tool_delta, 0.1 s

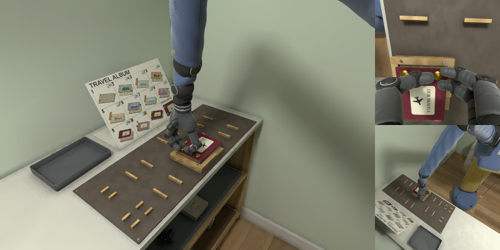R -17 590 760, 0 100 0, -78 0 62, 9, tips 0 -18 157, 15 15 160, -15 11 158. Base. Camera 633, 0 53 85, 100 0 0

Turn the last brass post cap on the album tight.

R498501502500500500520t500491503i500509501m500512503 B500500500
